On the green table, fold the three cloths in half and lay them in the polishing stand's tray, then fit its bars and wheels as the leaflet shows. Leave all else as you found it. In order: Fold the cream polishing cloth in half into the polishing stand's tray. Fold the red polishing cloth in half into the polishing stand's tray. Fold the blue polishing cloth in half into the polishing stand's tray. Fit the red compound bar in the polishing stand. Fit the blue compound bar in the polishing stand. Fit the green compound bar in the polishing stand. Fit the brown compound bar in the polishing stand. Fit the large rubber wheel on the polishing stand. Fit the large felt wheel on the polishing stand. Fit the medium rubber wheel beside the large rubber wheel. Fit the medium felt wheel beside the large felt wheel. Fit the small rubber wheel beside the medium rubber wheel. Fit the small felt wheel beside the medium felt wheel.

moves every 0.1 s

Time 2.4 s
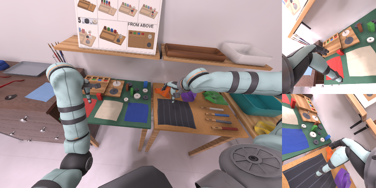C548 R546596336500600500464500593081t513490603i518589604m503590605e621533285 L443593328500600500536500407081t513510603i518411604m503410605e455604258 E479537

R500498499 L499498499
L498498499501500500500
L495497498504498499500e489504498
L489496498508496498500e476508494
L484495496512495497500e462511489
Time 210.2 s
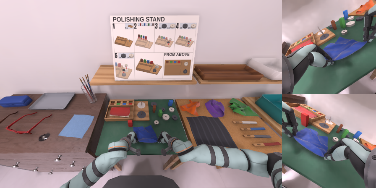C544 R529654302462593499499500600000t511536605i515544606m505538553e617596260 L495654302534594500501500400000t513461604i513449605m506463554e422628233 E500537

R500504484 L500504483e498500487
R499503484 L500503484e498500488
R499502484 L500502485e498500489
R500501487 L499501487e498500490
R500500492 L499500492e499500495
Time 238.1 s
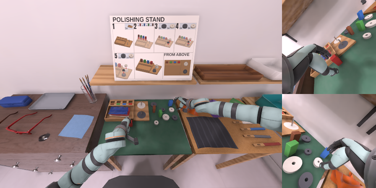C544 R566637359475596515482480596044t513511604i517568606m503568605e619563278 L483637316508597521501521402045t513489605i518432606m504432605e423626243 E500537

hold
hold
hold
R498498500 L498499499
hold
R498498499 L498499500
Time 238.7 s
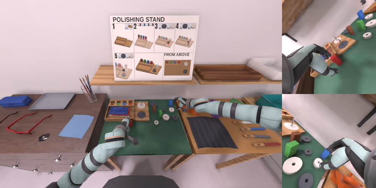C544 R565637359476596515482480596044t513511604i517568606m503568605e619563278 L483637316509597521501521402045t513489605i518432606m504432605e423626243 E500537

hold
L499499499
hold
B503500500
B514500500
B528500500
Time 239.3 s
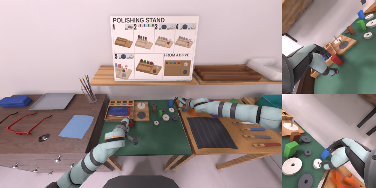C544 R565637359476596516482480596044t513511604i517568606m503568605e618563281 L483637317509597521501521402045t513489605i518432606m504432605e423626245 E500537

B535500500
B532500501
B519500501
hold
hold
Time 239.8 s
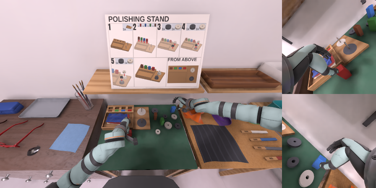C545 R565638357476596515482481596044t513511604i517568606m503568605e619562274 L483637314509598520501520402045t513489605i518432606m504432605e423626238 E500537

hold
hold
hold
R499502505
hold
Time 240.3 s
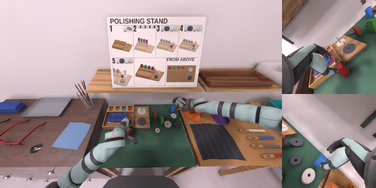C544 R565637359476596515482480596044t513511604i517568606m503568605e618563278 L483637317509597521501521402045t513489605i518432606m504432605e423626242 E500537

hold
hold
R499498499t500501500i500499500m500499500 Lt500499500
R499501503 L500502500
R499503506t500507499i500495499m500498499 L500504500t500493500i500505500m500502500
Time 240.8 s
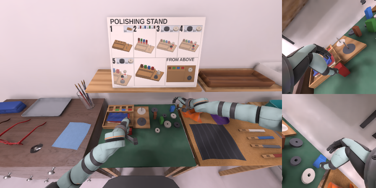C544 R565637360476596516482480596044t513511604i517567606m503568605e618563279 L483637317509597521501521402044t513489605i518432606m504432605e423626243 E500537

R498503507t500502500i500498500m500498500 L500505499500501500500t500498500i500502500
R498503507t500505500i500497500m500498500 L500506498t500496500i500503500
R499505504t501513498i500492499m500495499 L500507498500501500500t501487497i500509498m500506499
R499506502500499500500t500501500i500499500m500499500 L500507498t500499500i500502500m499500500
R499508501t500497500m500499500 L500508498m500502500
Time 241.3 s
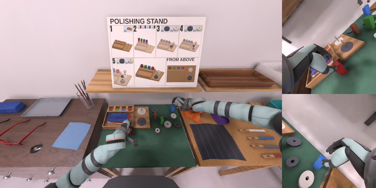C544 R565641363475596515481480596027t513522603i517560605m503563604e615565282 L483642316509597521500521402028t513479604i518440605m504436605e421626242 E500537

R499508501 L500509499t499506501i500496501
R500509500 L499509499
R499509499 L499509499
R499508499 L499508499t500501500
R499508499 L499507499
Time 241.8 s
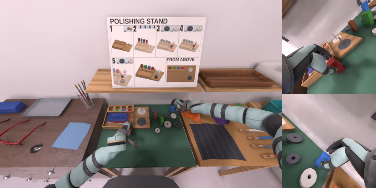C544 R565646363475596515481480596036t513515604i517563605m503564605e614570282 L483647316509597521500521402036t513485605i518436606m504436605e420626241 E500537

R499508500 L500507499
R500507499 L500506499
R500503499
hold
hold
Rt500502500i500497500m500498500 Lt500497500i500504500m500502500
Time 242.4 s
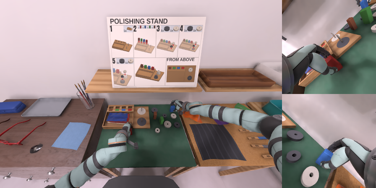C544 R565650364475596515481480596036t513515604i517563605m503564605e613573282 L483650316509597521500521402036t513485605i518436606m504436605e420626240 E500537

Rt500505500i500495500m500496500 L499499500t500495500i500506500m500504500
Rm500496500 Lt500495500m500504500
Ri500495500m500496500 Lt500495500i500506500m500504500
Rt500503500i500495500m500496500 Lt500495500i500506500m500504500
Rt500503500i500495500m500496500 Lt500495500i500506500m500504501
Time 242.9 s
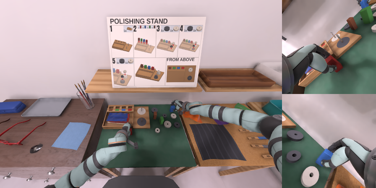C544 R565650363475596515481480596026t513520604i517557605m503559605e613573282 L483650316509597521500521402023t513479605i518444606m504442605e420626240 E500537

Rt500503500i500495500m500496500 Lt500495500i500506500m500504501
Rt500503500i500495500m500496500 Lt500498500i500503500m500505500
Rt500503500i500495500m500496500 Lt500501499i500501499m500506499
Rt500499500i500499500m500496500 Lm500506499
Rm500496500 Lt501489498i499508498m500502499
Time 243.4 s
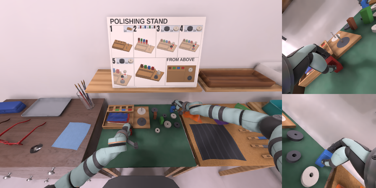C544 R565650364475596515481480596018t513522604i517552606m503553605e613573282 L483650316509597521500521402018t512479604i518447605m504448605e420626240 E500537

Rt500501500i500497499m500501500 Lt502478494i499514496m500503498
Rt501511498i500492498m500499499 Lt503472490i499518494m500505497
Rt502520494i500486495m500496498 Li499518493m500507497
Rt502526491i499483493m500493497 Lm500508497
Rt502524491m500493497
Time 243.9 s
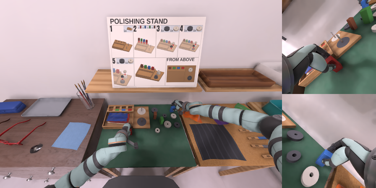C544 R565650364475596515481480596015t512524604i517550605m503552605e613573282 L483650316509597521500521402015t512475604i517448606m504447605e420626240 E500537

Rm500492497
Ri500483493
hold
L500497500
L499489499e498498505
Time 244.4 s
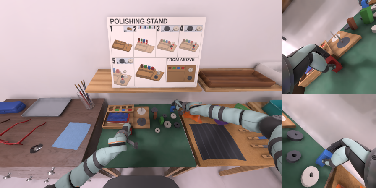C544 R565650364475596515481480596015t512524604i519550605m503552605e613573282 L483649316509597521500521402015t512475604i517448606m503447605e420626241 E500537

L499481499e500499506
L500478499
L500477501
L499478510
L497480519
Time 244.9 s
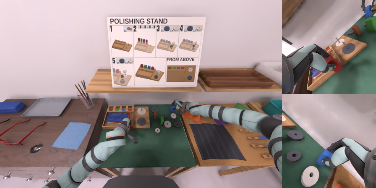C544 R565650364475596515481480596015t512524604i519550605m503552605e613573282 L483639318509597521500521402015t512475604i517448606m503447605e422626244 E500537

Rt504524491 L497486524500500499500t503476491i500519492m500507497
L497492527e500492524
L497497529499500499500e499490525
L496498530499499499500e501490523
L497498531
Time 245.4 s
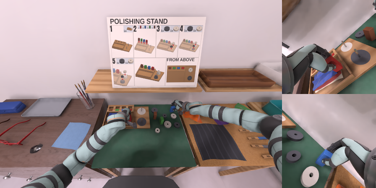C544 R565650363475596515481480596015t513524604i519550605m503552605e613573282 L482636334510598519501519402015t512476605i520449606m503447605e424622256 E500537

L497498531500499499500
L497498531499499499500
L497498531499499499500
L498498529
L498498527500500499500
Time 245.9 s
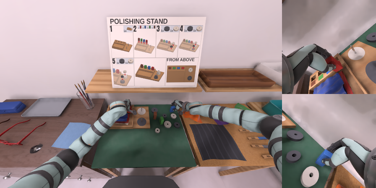C544 R565650363475596515481480596015t513524604i519550605m503552605e613573282 L481636351511598517502517402015t512476605i520450606m503447605e426616268 E500537

L498500525
L498502522e502488517
L499504519
L498503517
L499501509
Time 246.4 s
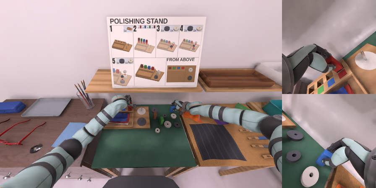C544 R565650363475596515481480596015t513524604i519550605m503552605e613573282 L480638364512598517502517401015t512476605i520450606m503447605e428610276 E500537

L499499502
Rt504524491i497482492
Lt505475490i497518492
hold
Ri502484494m501495498
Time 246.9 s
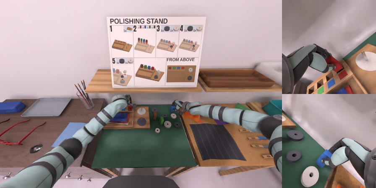C544 R565650363475596515481480596014t515523604i513550605m503549604e613573282 L480638365512598517502517402015t512476605i520450606m503447605e428610276 E500537

L500499499
L500500499499497501500
L500501500498494502500
Rt500524491i502482493
L500499499499498501500
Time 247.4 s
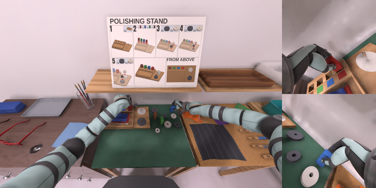C544 R565650363475596515481480596014t515524604i518551606m504551604e613573282 L480639365509598516508515401015t513476605i520450606m503447605e431610277 E500537

L499501499500499500500
L499503499
L499503499i496519491m501506498
L499503499
L499504499
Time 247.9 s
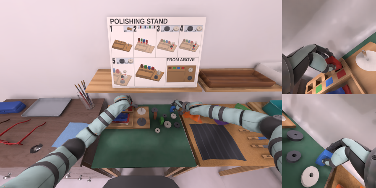C544 R565650363475596515481480596015t512524604i521549606m504552605e613573282 L480641365509598516508516402014t511477605i525454604m505447605e431611277 E500537

L500505499
L500498499t507473490i491516492
hold
hold
Rt504524491i496483492m500492497
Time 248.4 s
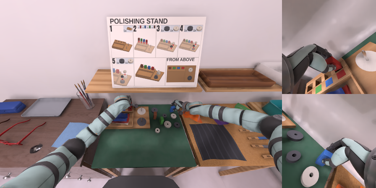C544 R565650363475596515481480596015t512524604i521549606m504552605e613573282 L480641365509598516508515402015t512477605i521452605m504447605e431611277 E500537

Lt508473490i496517492
hold
hold
L500499498500497500500
L500499498500494500500
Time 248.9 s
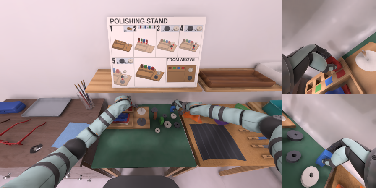C544 R565650363475596515481480596015t513523604i518550605m504552605e613573282 L480641365508598516511515402015t514477605i519451605m504449605e432611276 E500537

L500499498500493500500m500503499
Rt505524491m500493497 L500499498500493500500
L500499497500493500500
L499499497500494500500
hold
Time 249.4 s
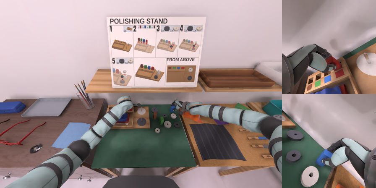C544 R565650363475596515481480596015t514523604i518550605m504552605e613573282 L480641364506598517523515404015t513476605i519451605m504448606e436612275 E500537

hold
L499500499499499500500t507473489m500505498
L499500499498499500500
L499499499498500500500
L499499500498500500500
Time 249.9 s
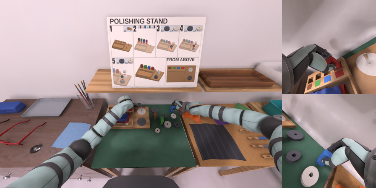C544 R565650363475596515481480596015t514523604i518550605m504551605e613573282 L480641364506599516523514404015t513476605i519451605m504447605e437612276 E500537

L499500500497500500500
hold
L499499499498500499500
L499499499498500499500
L499499499498500500500
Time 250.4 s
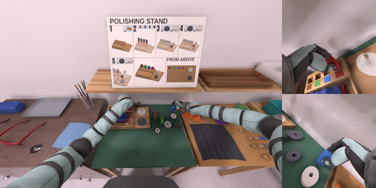C544 R565650363475596515481480596015t514523604i518550605m504551605e613573282 L480642365507599512523510403015t513476605i519451605m504447605e438611277 E500537

L499500499
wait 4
Lt508474490
hold
hold
L500500498t508473489
L500501499e498497503
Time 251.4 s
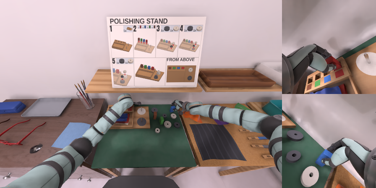C544 R565650363475596515481480596015t514523604i518550605m504551605e613573282 L480642365506599511523509403015t513476605i519451605m504447605e438611277 E500537

L499502499e495496504
L499502499e495496504
L499502499e497496503
L499502499e499498502
L499502498e500499501
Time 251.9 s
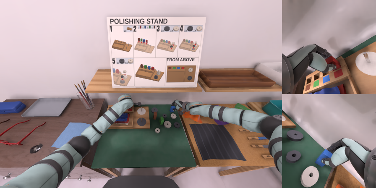C544 R565650363475596515481480596015t514523604i518550605m504551605e613573282 L480643365506599511523509403015t513476605i519451605m504447605e436609279 E500537

L499503498
hold
L499502498
L499502498
L499502498
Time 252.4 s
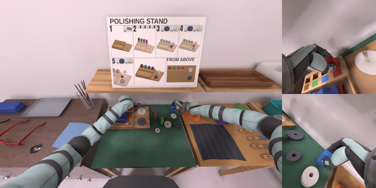C544 R565650363475596515481480596015t514523604i518550605m504551605e613573282 L480645365506599511523509403015t513476605i519450605m504447606e436609279 E500537

L499502498
L499503498
L499503498
L499502498t509474489
Rt502524491 L499502498
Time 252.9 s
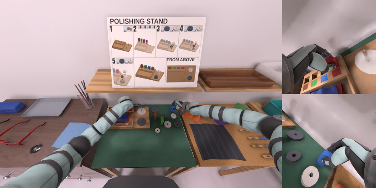C544 R565650363475596515481480596015t514523604i518550605m504551605e613573282 L480646365506599511523509403015t513475604i520450605m505446606e436610278 E500537

L499498499500500500500
hold
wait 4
L500499498t506483495i498513495m500505499
Lt501496499i499503499m500501500
Lt500501500i500499500m500499500
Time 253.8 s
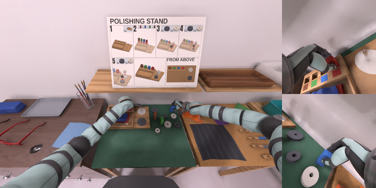C544 R565650363475596515481480596015t514523604i518550605m504551605e613573282 L480646365506599511523510403016t513476605i520449606m505446606e436610278 E500537

Lt500501500i500499500m500499500
Lt501502500i500499500m500498500
Lt501503500i500498500m500498500
Lt501507500i500492500m500493499
L499498499t500508500i499489499m499491499
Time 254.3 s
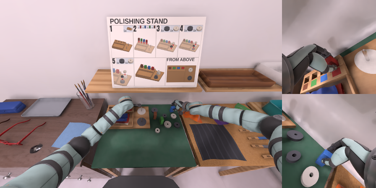C544 R565650363475596515481480596015t514523604i518550605m504551605e613573282 L480646365506599511523509403024t513479605i520445606m505442606e436610278 E500537

Lm499493499
Lt499503500i498495500m499497500
Li499499500
hold
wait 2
R499495499
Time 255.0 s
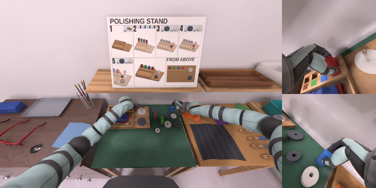C544 R565650363475596515481480596015t514523604i518550605m504551605e613573282 L480646365506599511523509403037t513485605i518436605m504436606e436610278 E500537

R499486498
R499478496 L499497499
R500475491 L499493498502501501500
R499475486 L500489497505503502500
R496476481 L500483497506504503500
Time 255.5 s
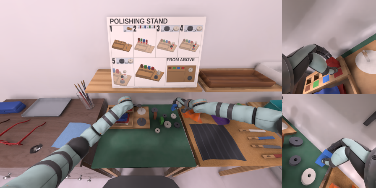C544 R565639359476596515481480596015t514523604i518550605m504551605e617566279 L480643365504599516520514403037t513485605i518436605m504436606e435610278 E500537

R492479478 L498480497506504503500
R484483482500502500500 L494484494505504500500
R476487486499504500500 L488490490504504497500
R468490485499504500500 L482492486504504495500
R464492484499504500500e490508510 L477493484503504495500
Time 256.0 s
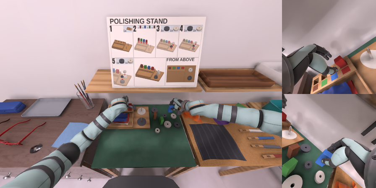C544 R553632350476596516487481597015t514523604i518550605m504551605e620565276 L474636360509597524513522403037t513485605i518436605m504436606e426612273 E500537

R463495485499504500500e487509513 L476495485502503496500
R464497487499504500500 L478496487501502496500
R463498489499503500500 L478496487499502497500
R462499492499503500500 L478496487498502497500e475496489
R460499495499503500500 L477496488499502497500
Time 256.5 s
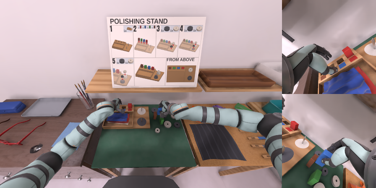C544 R532631344478596515493483598015t514523604i518550605m504551605e611572284 L462635353516596523510522403037t513485605i518436605m504436606e412613264 E500537

R459498497499503500500 L476497488499502497500
R458498498499504500500e466512520 L476497487498501497500
R458498500499504500500e463510520 L477496487499501497500
R458498502499503500500e461510518 L479497488499502497500
R458498503500503500500e459510515 L480498490498502497500
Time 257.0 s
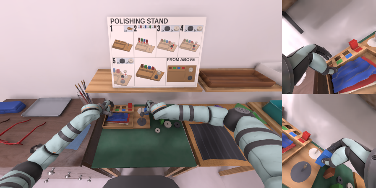C544 R509631345479597514500485599015t514523604i518550605m504551605e592579294 L451634347522595520508519402037t513485605i518436605m504436606e400610256 E500537

R459498504500503500500e459508512 L481498491498502497500
R461498504499503500500e459506510 L483498491499501498500
R463498504500503500500e460505508 L486498492499501498500
R464499504500503500500e461503506 L488498494499502498500
R463500504e460502504 L489498495
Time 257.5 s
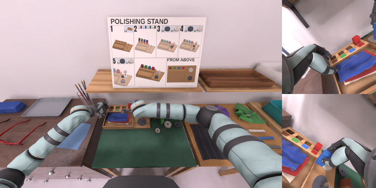C544 R488632347480597514505486599015t514523604i518550605m504551605e570582299 L442634343527595518506517402037t513485605i518436605m503436606e392606250 E500537

R463501505t501524491i498482492e460501502 L490498496
R464502506e461500500 L492498496
R468504508e463499498 L494498497
R476504512i502485494m501495498 L496499498
R483504516 L498499499
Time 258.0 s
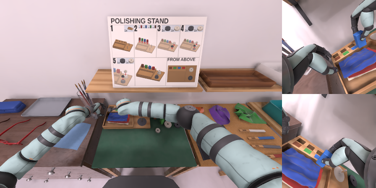C544 R470634353481597514505486599014t513523604i514550605m504551605e549582299 L438634342527595517506516402037t513485605i518436605m503436606e390604248 E500537

R490504520
R495504522
R498504523i502483493m500495498
R501503521
R502500512
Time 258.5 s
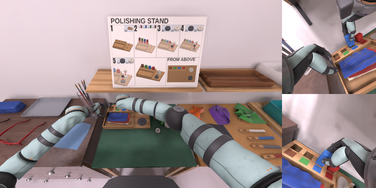C544 R467637364480597514505487599015t512524604i519550605m505552605e537580296 L438634342527595517506516402037t513485605i518436605m503436606e389603248 E500537

Ri498482492
hold
hold
Rt506524491i493482491m499491496
hold
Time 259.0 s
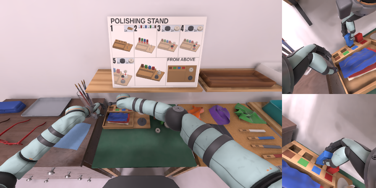C544 R467637365480597515505486599014t509523604i523546605m505553606e537580296 L438633342527595517506516402037t513485605i518436605m503436606e389603248 E500537

Rt509525491i493484492
Ri497485493
R503498498 L502497499
R504498498 L503497499
Rt506526490i501485494m500496498
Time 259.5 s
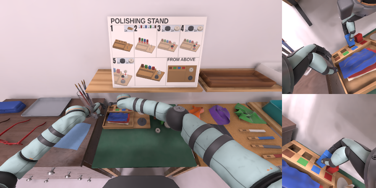C544 R468637365480597515505486599014t515522605i514549605m504549604e538580296 L439633342527595517506516402037t513485605i518436605m503436606e389604248 E500537

hold
hold
R502498499500498501500t502525491i499482493m500497499
R502499499499495502500i498481492
R502500499499493502500
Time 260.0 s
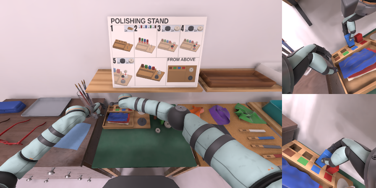C544 R468638365478597513501487599014t515524604i517551606m504551604e540580297 L439633342527595517506516402037t513485605i518436605m503436606e390604248 E500537

R502500499499493503500
R502500499499494503500
R502500499499495502500
R501499499500496501500
Rt501524491i500482492m501495498
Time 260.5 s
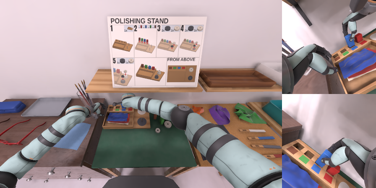C544 R468638365474596509491488599014t515524604i517551606m504551604e543580298 L439633342527595517506516402037t513485605i518436605m503436606e389604248 E500537

R501498499500500500500
hold
hold
hold
R502499500500498500500m500496499
R502500501500497500500
